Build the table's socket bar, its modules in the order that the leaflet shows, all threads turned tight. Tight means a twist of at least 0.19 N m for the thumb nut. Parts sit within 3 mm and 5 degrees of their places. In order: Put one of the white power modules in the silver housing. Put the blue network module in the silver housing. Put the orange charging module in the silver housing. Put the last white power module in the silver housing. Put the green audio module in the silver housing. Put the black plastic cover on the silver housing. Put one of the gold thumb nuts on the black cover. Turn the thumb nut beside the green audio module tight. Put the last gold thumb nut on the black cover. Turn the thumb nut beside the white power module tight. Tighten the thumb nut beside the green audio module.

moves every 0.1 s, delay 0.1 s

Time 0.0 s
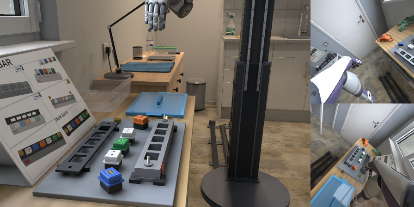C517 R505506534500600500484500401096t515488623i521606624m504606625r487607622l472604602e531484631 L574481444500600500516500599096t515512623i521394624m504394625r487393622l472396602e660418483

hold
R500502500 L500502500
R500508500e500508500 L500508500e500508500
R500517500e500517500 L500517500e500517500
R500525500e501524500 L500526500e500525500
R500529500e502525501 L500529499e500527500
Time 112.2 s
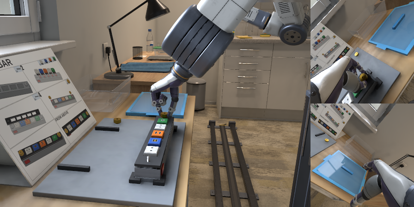C517 R533531560500600500401500514096t515488623i521606624m504606625r487607622l472604602e631508536 L507571476500600498587499451009t510470624i520437626m507456570r490459562l479460556e517508382

Lt500481497i501517495
Li500517495
Lt496496500i504503500
Lt497499500i504500500
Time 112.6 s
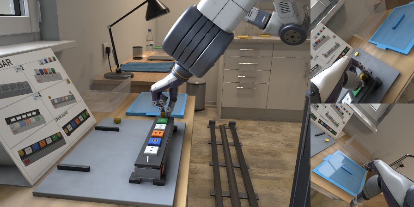C517 R533531560500600500401500514096t515488623i521606624m504606625r487607622l472604602e631508536 L507571476500600498587499451002t502466625i527442625m507456570r490459562l479460556e517508382

Lt496501500i504497500
Lt499502500i502496500
Lt504506500i496493500
Lt511508500i489492500
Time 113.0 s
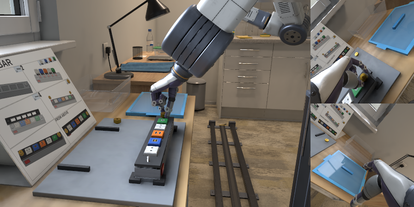C517 R533531560500600500401500514096t515488623i521606624m504606625r487607622l472604602e631508536 L507571476500600498587499451005t500467625i531438626m507456570r490459562l479460556e517508382

Lt515507500i485494500
Lt512502499i489499499
Lt506494498i495506498
Lt502487497i500514497
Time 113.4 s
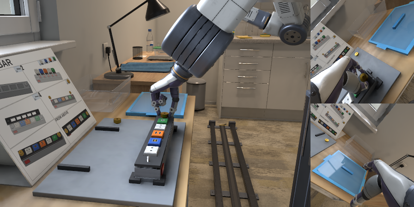C517 R533531560500600500401500514096t515488623i521606624m504606625r487607622l472604602e631508536 L507571476500600498587499451013t516473624i515434625m507456570r490459562l479460556e517508382

Lt501484497i502516497
Lt498486497i503515497
Lt497486496i503515496
Lt497485496
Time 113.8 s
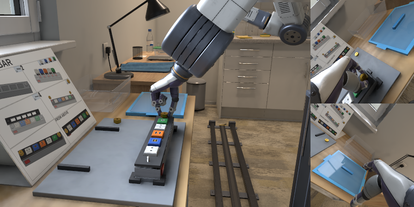C517 R533531560500600500401500514096t515488623i521606624m504606625r487607622l472604602e631508536 L507571476500600498587499451010t515471625i516436625m507456570r490459562l479460556e517508382

Lt497484496i503516495
Lt497483496i504516495
Lt498482496i505517495
Lt499481496
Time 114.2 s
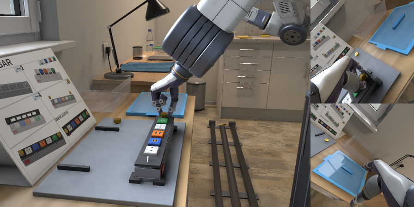C517 R533531560500600500401500514096t515488623i521606624m504606625r487607622l472604602e631508536 L507571476500600498587499451008t509470625i520437626m507456570r490459562l479460556e517508382

Lt502481497i501517495
Lt504481497
Lt497497500i503501500
Lt496500500i504497500
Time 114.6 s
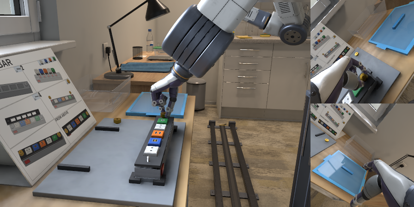C517 R533531560500600500401500514096t515488623i521606624m504606625r487607622l472604602e631508536 L507571476500600498587499451002t501466625i528442625m507456570r490459562l479460556e517508382

Lt497502500
Lt502504500i499494500
Lt509507500i492492500
Lt515508500i486493500
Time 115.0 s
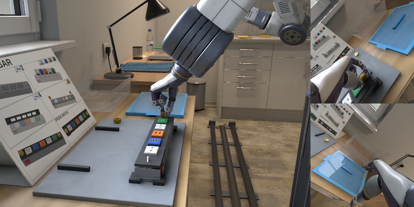C517 R533531560500600500401500514096t515488623i521606624m504606625r487607622l472604602e631508536 L507571476500600498587499451007t500468625i529437625m507456570r490459562l479460556e517508382

Lt515505500i487496500
Lt509498499i493503500
Lt503489498i499511498
Lt501484496i502517496
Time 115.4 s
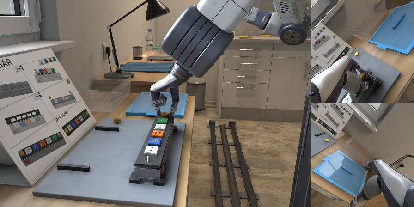C517 R533531560500600500401500514096t515488623i521606624m504606625r487607622l472604602e631508536 L507571476500600498587499451012t517472624i515435625m507456570r490459562l479460556e517508382

Lt497485496i502516496
Lt497485496
Lt497485496i503515495
Lt497484496i504516495
Lt497483496i505516495
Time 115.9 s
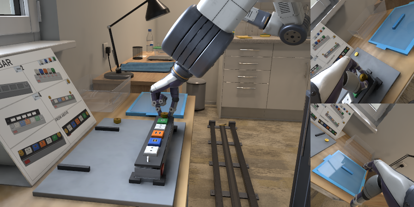C517 R533531560500600500401500514096t515488623i521606624m504606625r487607622l472604602e631508536 L507571476500600498587499451010t514471624i516436625m507456570r490459562l479460556e517508382

Lt497481496i504516495
Lt498481496i502517494
Lt500481497i500517495
Lt502481497i499516495
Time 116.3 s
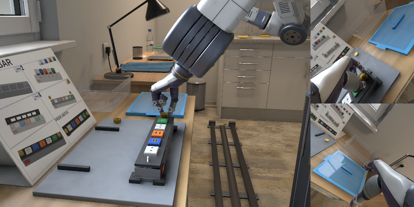C517 R533531560500600500401500514096t515488623i521606624m504606625r487607622l472604602e631508536 L507571476501600498587499451007t507469625i523439625m507456570r490459562l479460556e517508382

Lt496496500i504502500
Lt496499500i505499500
Lt496501499i505497500
Lt499502499i501495500
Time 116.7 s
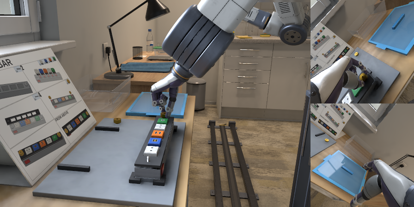C517 R533531560500600500401500514096t515488623i521606624m504606625r487607622l472604602e631508536 L507571476501600498587499451003t501467625i529441625m507456570r490459562l479460556e517508382

Lt505506499i494493500
Lt511507500i487492500
Lt515506500i486495500
Lt511501500i491500500
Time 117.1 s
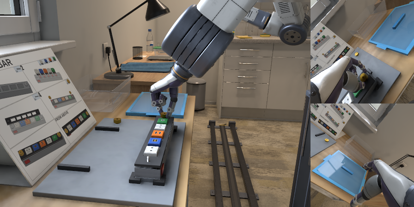C517 R533531560500600500401500514096t515488623i521606624m504606625r487607622l472604602e631508536 L507571476500600498587499451012t506472624i524434625m507456570r490459562l479460556e517508382

Lt506493498i497508498
Lt502485497i501515497
Lt501483496i502517496
Lt497485497
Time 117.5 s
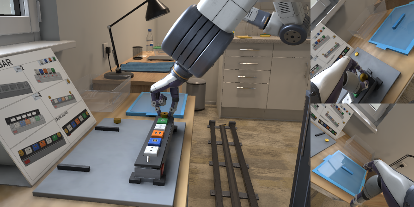C517 R533531560500600500401500514096t515488623i521606624m504606625r487607622l472604602e631508536 L507571476500600498587499451011t516471624i516435625m507456570r490459562l479460556e517508382

hold
Lt496485496i503516495
Lt496484496i504516495
Lt496483496i505517495
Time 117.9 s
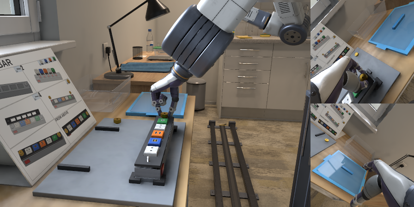C517 R533531560500600500401500514096t515488623i521606624m504606625r487607622l472604602e631508536 L507571476500600498587499451010t514471625i516435626m507456570r490459562l479460556e517508382

Lt497482496i504517495
L499501499t499481496i502517494
Lt501481497i500517495
hold
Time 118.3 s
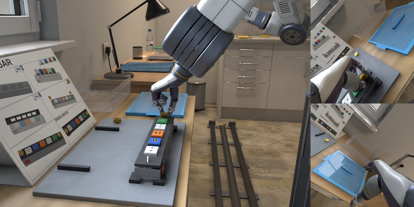C517 R533531560500600500401500514096t515488623i521606624m504606625r487607622l472604602e631508536 L507571476501600498587499451006t507469625i524439625m507456570r490459562l479460556e517508382

Lt495498499i504500500
Lt494500499i505497500
Lt496502500i503496500
Lt502505500i497493500
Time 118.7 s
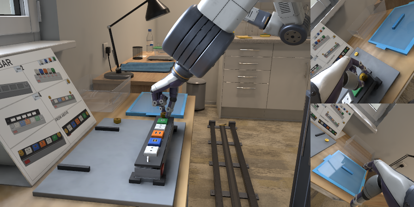C517 R533531560500600500401500514096t515488623i521606624m504606625r487607622l472604602e631508536 L507571476501600498587499451004t500467624i530440625m507456570r490459562l479460556e517508382

Lt509508500i490492500
Lt515507500i486493500
Lt513503499i488498500
Lt507496498i494505499
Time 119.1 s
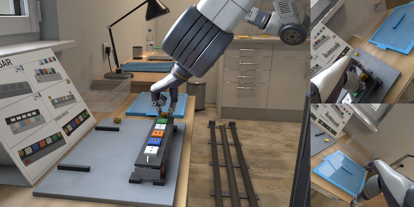C517 R533531560500600500401500514096t515488623i521606624m504606625r487607622l472604602e631508536 L507571476500600498587499451015t512474625i519432625m507456570r490459562l479460556e517508382

Lt503488498i500512498
Lt501484497i502516497
Lt498485497i503516496
Lt497485496
